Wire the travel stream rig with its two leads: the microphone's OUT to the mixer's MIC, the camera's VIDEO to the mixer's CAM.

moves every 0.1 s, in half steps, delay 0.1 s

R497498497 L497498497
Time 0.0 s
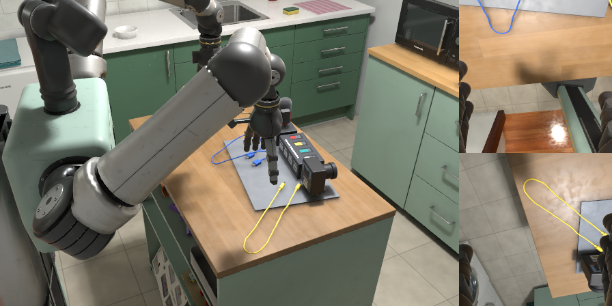C532 R527655483500600500475500597126t500425645i523574647m500574647r477574647e508568411 L492646559500600500524500403126t500576645i523426647m500426647r477426647e417558565

Li500498499r500498499
Li500490495r500490495
Li500486493r500486493
Li500480489r500480489
Li500485491r500485491
Li500487491r500487491
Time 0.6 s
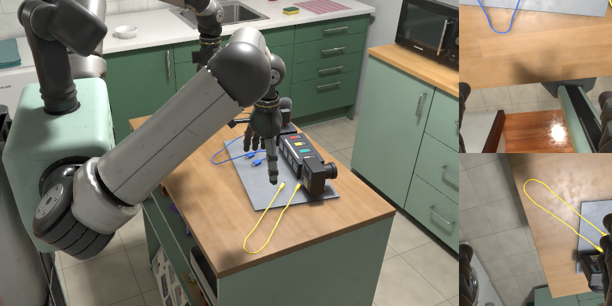C532 R526655483499600499475500597126t500425645i523574647m500574647r477574647e508568411 L492646559500600500524500403126t500576645i523406636m500426647r477406636e416558565

Li500491493r500491493
hold
hold
B499501497
B498502490
B496504480
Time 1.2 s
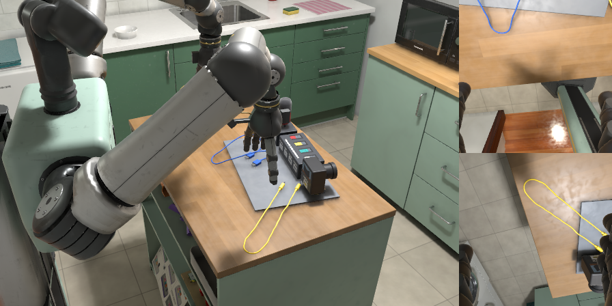C532 R526655483499600499476500597126t500425645i523574647m500574647r477574647e508568411 L492646559500600500524500403126t500576645i523399630m500426647r477399630e417558565

B494506470
B491508461
B489509452
R497498497 B488511444
B487513438
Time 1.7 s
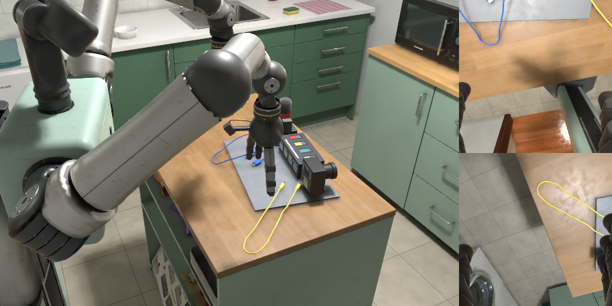C532 R525655469499600499490500600126t500425645i523574647m500574647r477574647e495568398 L502646549500600500509500400126t500576645i523399630m500426647r477399630e431558566

L500498498 B486514433
B485515428
B484516423
B484517421
B483517420
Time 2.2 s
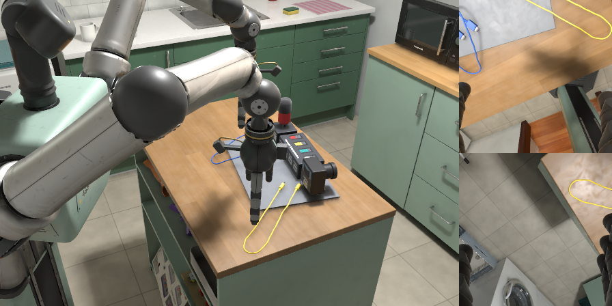C532 R518656444499600500517500598126t500425645i523574647m500574647r477574647e469568384 L518646527500600500482500402126t500576645i523399630m500426647r477399630e454558563

B483517420
B484516421
B485515426
B485515430
B486514435
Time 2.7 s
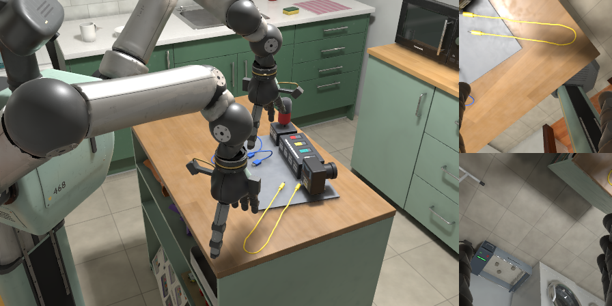C532 R504655422499600500543500590126t500425645i523574647m500574647r477574647e445568378 L526646502500600500457500410126t500576645i523399630m500426647r477399630e472558555

B488512441
B489510448
B491509457
B493507466
B495505475
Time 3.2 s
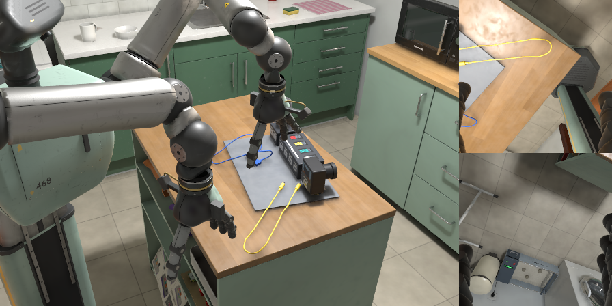C532 R489655407499600500562500578126t500425645i523574647m500574647r477574647e419568377 L528646480500600500437500422126t500576645i523399630m500426647r477399630e488558543

B497503485
hold
hold
L497500505 B500500500
L496508528500494500500t500496500m500504500
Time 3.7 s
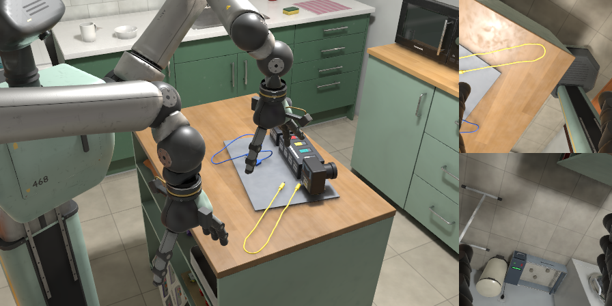C532 R486656404499600500565500576126t500425645i523574647m500574647r477574647e417568378 L528646477500600500434500425126t500576645i523399630m500426647r477399630e490558541

L495520557502484500500t500493500m500508500
L496532592504472499500t500490500m500510500
L498542616504462501500t500490500m500510500e482532568
L497544622507456502500t500491500m500510500e470522561
L495544623509450502500t500492500m500510500e460506545
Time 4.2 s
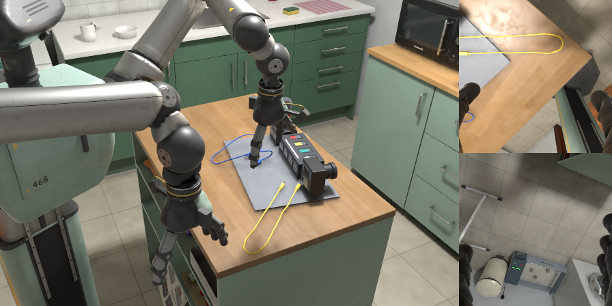C532 R486655404499600500565500576126t500425645i523574647m500574647r477574647e417568378 L529653495499600502450501413111t500566645i523399630m500437647r477399630e487564555

L496546625509444502500t500494500m500511500e461508541
L496544627509438504500t500494499m500511500e469518543
L496544625507438504500t500493499m500511497e477524541
L498546624507438504500t500493499m500511493
L498546626508438506500t500492500m500511489
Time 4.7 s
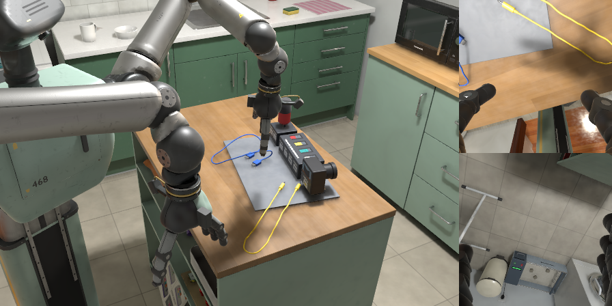C532 R486655404499600500565500576126t500425645i523574647m500574647r477574647e417568378 L528667532492600505507506400081t500554645i523399630m500456645r477399630e476570570

L496546627506438507500t500491499m500510487
L496544625506440507500t500491496m500510491
L496544627504442507500t500491493m500510495
L498546624503448505500t500491489m500510498
L498550624503452505500t500490487m500510499
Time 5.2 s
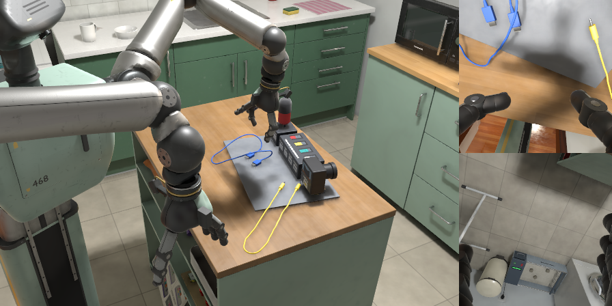C532 R486655404499600500565500576126t500425645i523574647m500574647r477574647e417568377 L528681566482598501559512420052t500542641i523399630m500472631r477399630e474577576

L497554614503460503500t500490490m500506499
L496558600502468501500t500491495m500505500
L496550561502482500500t500493498
L497538523t500494500
L497520505502500500500t500494501
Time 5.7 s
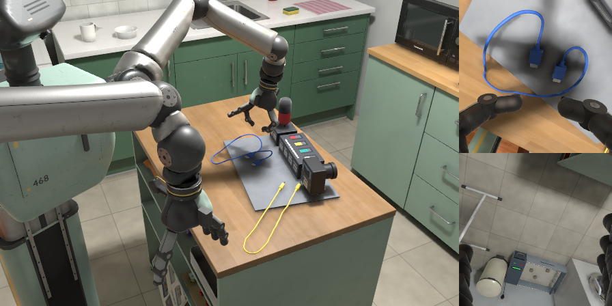C532 R486655405499600500565500576126t500425645i523574647m500574647r477574647e417568377 L528694590479598496579514440030t500529628i523399630m500481631r477399630e478585579

L498504499t500494501
Lt500495500
Lt500500499m500501500
Lt500499498i500500499m500504498r500500499
Lt500499500i500499499m500500499r500499499
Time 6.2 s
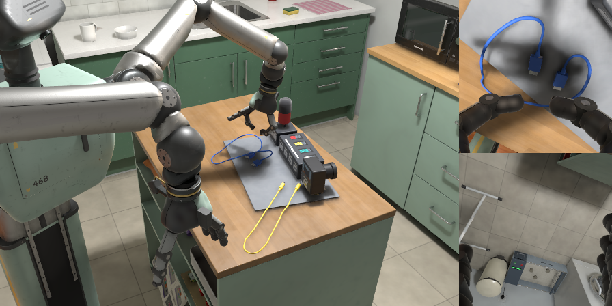C532 R486656404499600500565500576126t500425645i523574647m500574647r477574647e417568377 L528697590479598497579515440022t500522629i523399630m500482631r477399630e479586579

L496496499t500499500m500501500
L494496499t500498501m500498501
Li500497497r500497497
hold
Lt500499500i500497497r500497497
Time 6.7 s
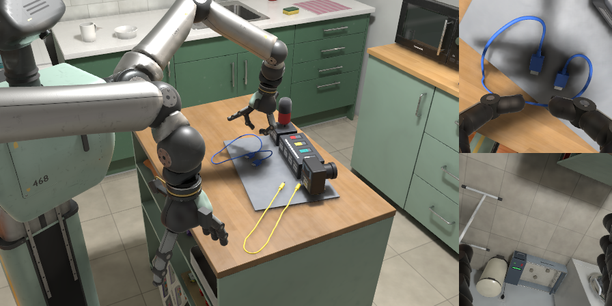C532 R486655404499600500565500576126t500425645i523574647m500574647r477574647e417568377 L528697591479598497579515440020t500520629i523400631m500482630r477400631e479586579

hold
L492504494500500502500
L484518483503500503500
L483532482506498507500
L489544490507494511500
L497550497507492511500
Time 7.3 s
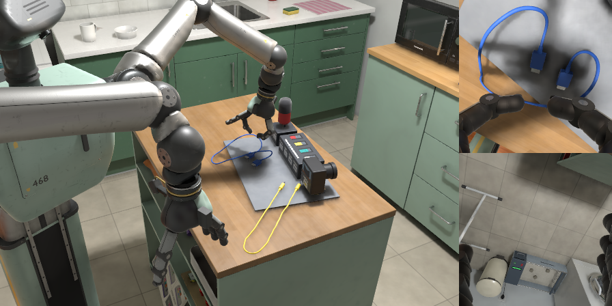C532 R486655404499600500565500576126t500425645i523574647m500574647r477574647e417568377 L526702588475597499579520442020t500520629i523400631m500482630r477400631e483590579

L501548498506494509500
L506536492505496505500
L511526485
L516518480500502498500
L518514479496506493500
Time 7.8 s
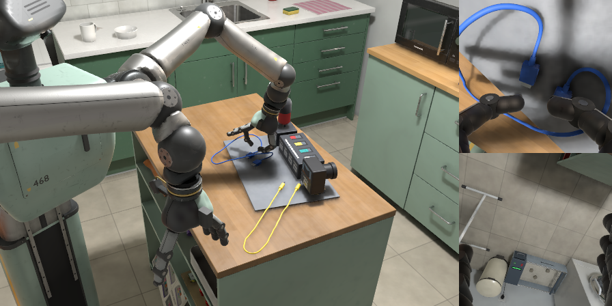C532 R486656404499600500565500576126t500425645i523574647m500574647r477574647e416568377 L528713586470595502580526446020t500520629i523400631m500482630r477400631e490598578

L515516484490512486500
L510514491487516481500
L504510493485516481500
L501506496486514483500
L500502498488510486500e480498511
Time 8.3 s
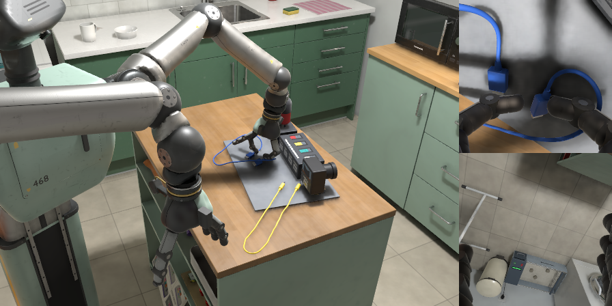C532 R486655404499600500565500576126t500425645i523574647m500574647r477574647e416568377 L532717582482598494575510435020t500520629i523400631m500482630r477400631e485596580

hold
L498498499500502498500
hold
hold
L496496501
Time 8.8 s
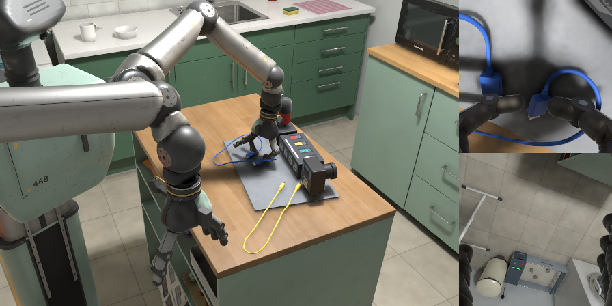C532 R486655404499600500565500576126t500425645i523574647m500574647r477574647e416569378 L532718582486599492573504432020t500520629i523400631m500482630r477400631e483596581

L496486501502502501500
L496474501505504505500
L498464500506506507500
L500462498506508507500
L502462493503510503500
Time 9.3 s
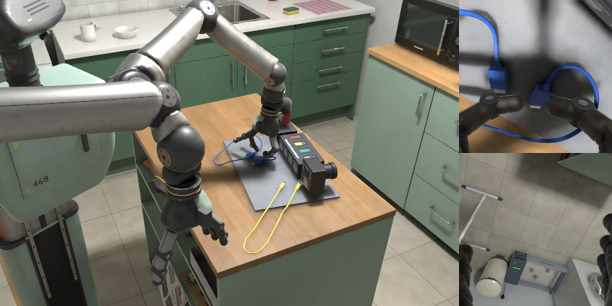C532 R486655404499600500565500576126t500425645i523574647m500574647r477574647e416569378 L532712582483598496570509429020t500520629i523400631m500482630r477400631e484593579

L507468488498508499500
L513476485494506493500
L515486484492506492500
L508494490
L501498498
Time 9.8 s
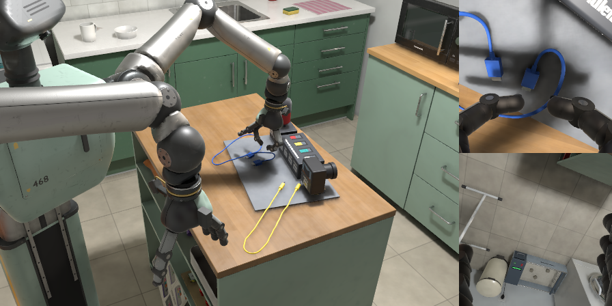C532 R486655404499600500565500576126t500425645i523574647m500574647r477574647e416569378 L535706579485599494566505425020t500520629i523400631m500482630r477400631e483590579

hold
hold
L499500488500518500500
L503506477500534500500e517510494
L502518481500532500500
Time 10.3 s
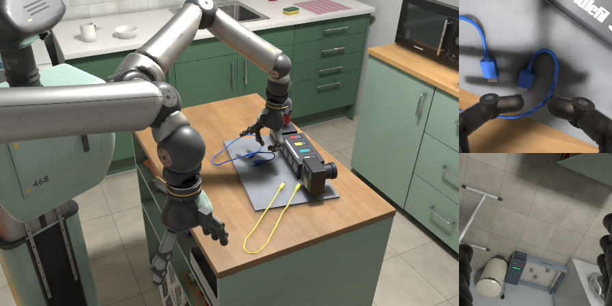C532 R486655404499600500565500576126t500425645i523574647m500574647r477574647e416569378 L536706578485599494561504421020t500520629i523400631m500482630r477400631e484590578

L502528491500522500500
L500534498
L497534503500504498500
L492526508
L489518513500500500500
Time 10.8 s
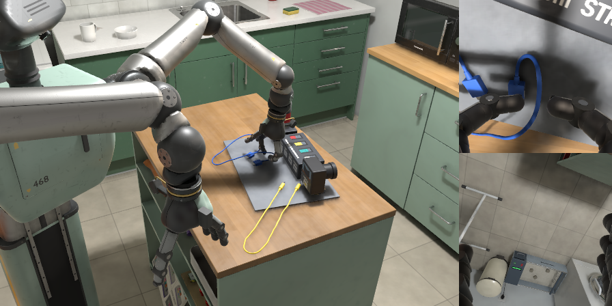C532 R486656404499600500565500576126t500425645i523574647m500574647r477574647e416569378 L537714575484599497547504412020t500520629i523400631m500482630r477400631e488595578

L486510518
L485506522
L488502519
L490500511
L493498506
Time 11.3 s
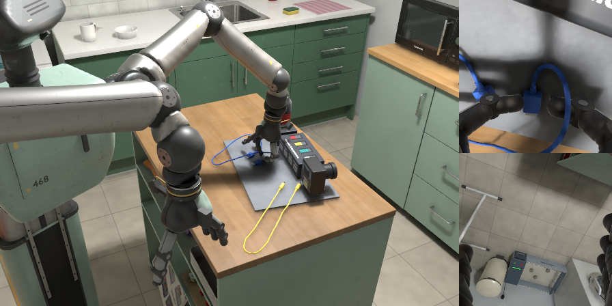C532 R486655404499600500565500576126t500425645i523574647m500574647r477574647e416569377 L534718580484599496547504412020t500520629i523400631m500482630r477400631e487595578

hold
hold
hold
L498508500
L498518500
L498522500
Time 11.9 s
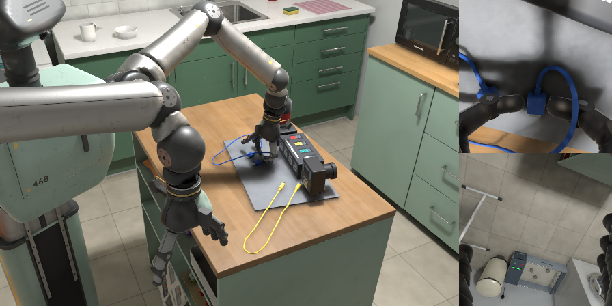C532 R486655404499600500565500576126t500425645i523574647m500574647r477574647e416569378 L534719581484599497547504412020t500520629i523400631m500482630r477400631e488597578

L498520499
L498510499
hold
L496500501
hold
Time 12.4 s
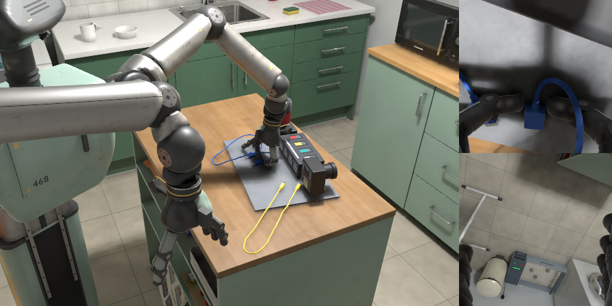C532 R486655404499600500565500576126t500425645i523574647m500574647r477574647e416569377 L534723581484599496547504412020t500520629i523400631m500482630r477400631e489599578

Lt500499500i500498498m500502500r500497498
Lt500496500m500505500
hold
Lt500496501i500497497m500505500
Lt500497501m500505500
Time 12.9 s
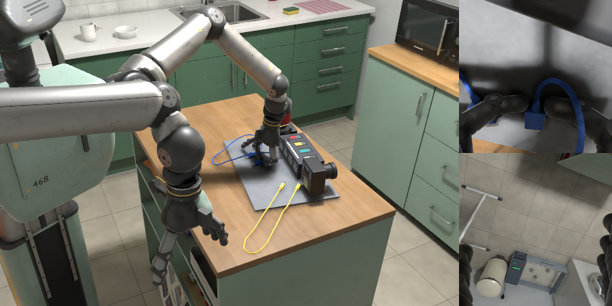C532 R486655404499600500565500576126t500425645i523574647m500574647r477574647e416569378 L534723581484599496547504412012t500516628i523401632m500487631r477398629e489599578

Lt500497501m500505500
Lt500497500m500505500
Lt500496500m500505500
Lt500496500m500505500
Lt500499500m500501500
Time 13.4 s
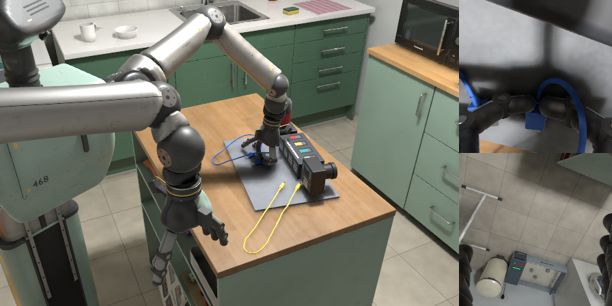C532 R486655404499600500565500576126t500425645i523574647m500574647r477574647e417569378 L534723581484599496547504412001t500512629i523401632m500493631r477397629e489599578

Lt500498499i500497497m500505497r500501501
Lt500495497i500501500m500510494r500506505
Lt500493496i500504503m500513492
Li500505504r500506505
Li500506504m500511493r500506505
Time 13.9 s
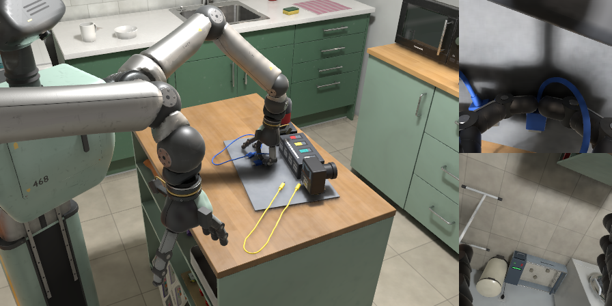C532 R486655404499600500565500576126t500425645i523574647m500574647r477574647e417569378 L534723581484599497547505412000t500512628i523403634m500495630r477402633e489599578

Lt500496498m500507496r500506505
Lt500497499i500502502m500505498r500506504
Li500499500m500505497r500501500
Lr500498498
L498496499i500499499r500499499
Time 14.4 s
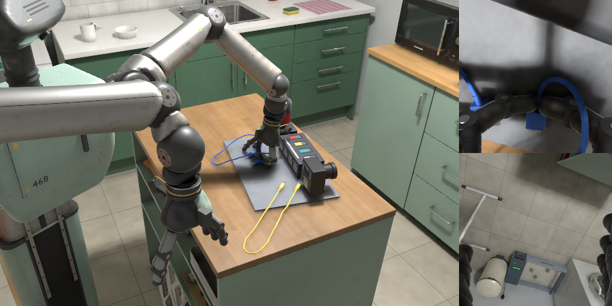C532 R486655404499600500565500576126t500425645i523574647m500574647r477574647e417569378 L534723581484599497547505412000t500512629i523404635m500494631r477408637e489599578

L498488499i500499499m500506497r500499499
L498480499i500501500r500499499
L498472499i500501501r500498499
L496472499i500502501r500498499
L496484499
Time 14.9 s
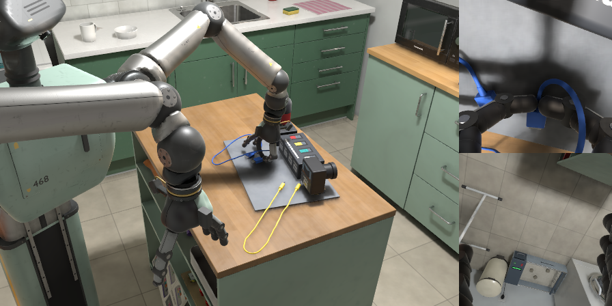C532 R486655404499600500565500576126t500425645i523574647m500574647r477574647e416569377 L534718581484599497547505412000t500512629i523404635m500494631r477406636e488595578

L498494500i500501500
hold
hold
L494472485
L489446472500498500500
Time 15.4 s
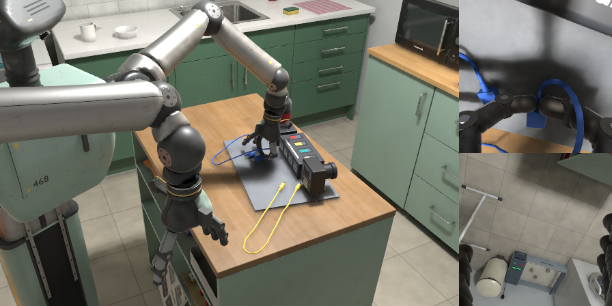C532 R486656404499600500565500576126t500425645i523574647m500574647r477574647e416569378 L534716580484599496547504412000t500512629i523405635m500494631r477405636e487594578

L479432472500484500500e465466507
L472432478500468498500
L474444486498450500500
L477458491498438500500
L482466494498434500500
